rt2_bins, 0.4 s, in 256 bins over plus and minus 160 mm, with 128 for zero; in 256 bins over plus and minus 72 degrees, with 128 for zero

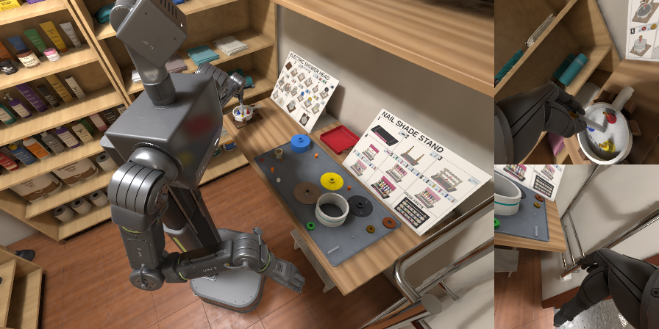R 380 -199 138, 0 0 -100, 100 0 0, 81, tips 13 -10 103, 18 89 104, 3 90 105, -11 90 102, -24 88 86. L -24 682 127, 0 0 -100, 45 -89 0, 7, tips 13 -29 105, 21 -49 106, 5 -50 105, -8 -33 55, -18 -33 50. Base. Camera 415 -419 925, -26 60 -75, 96 27 -11

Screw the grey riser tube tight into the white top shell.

0 128 128 128 128 128 128 0 128 128 128 128 128 128 128 128 128 128 128 128 128 128 128 128 128 128 128 127 55 255 129 121 125 127 131 126 127 131 126 128 128 125 129 128 126 128 128 128
